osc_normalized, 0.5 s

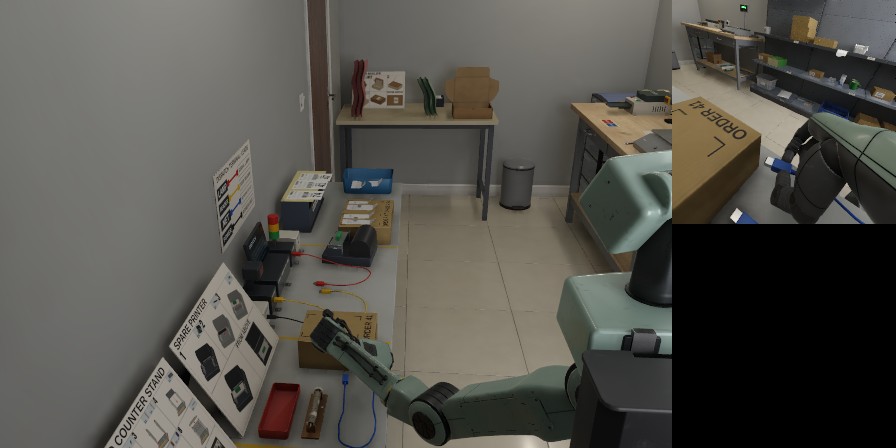R 660 392 48, 40 10 -91, 22 -97 -1, 3, tips 22 39 128, 25 69 130, 8 54 76, -14 51 68. Base. Camera -644 317 1059, 91 11 -40, 11 -99 -3

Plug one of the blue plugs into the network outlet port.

[-0.187, 0.018, 0.564, 0.062, -0.168, 0.222, 0.99, 0.008, 0.054, -0.032, 0.011, -0.050, -0.036, 0.000, 0.000, 0.000, 0.000, 0.000, 0.000, 0.000, 0.000, 0.000]
